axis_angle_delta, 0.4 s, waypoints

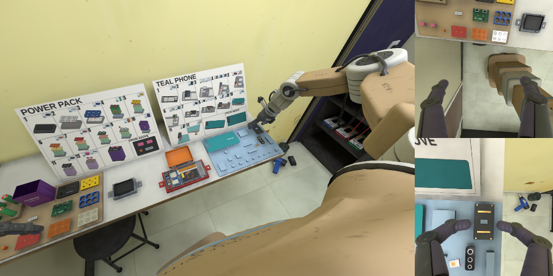R 452 -547 31, 33 -5 -94, -14 -99 0, 41, tips 0 -29 130, 0 28 131. L 329 307 236, 0 0 -100, 0 -100 0, 126, tips 0 75 146, 0 -74 147. Base. Head -30 50. Camera 85 -40 618, 55 -33 -77, -51 -86 0

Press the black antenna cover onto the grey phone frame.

right position: 0.0 0.0 -1.2; rotation: 0.42 -0.56 -0.72 0.2; gripper: 4.1; thumb: 0.0 0.0 0.1; index: 0.0 0.0 0.0
left position: 0.0 0.1 0.0; rotation: -0.69 -0.72 -0.07 0.1
base: 0.0 0.1 0.0
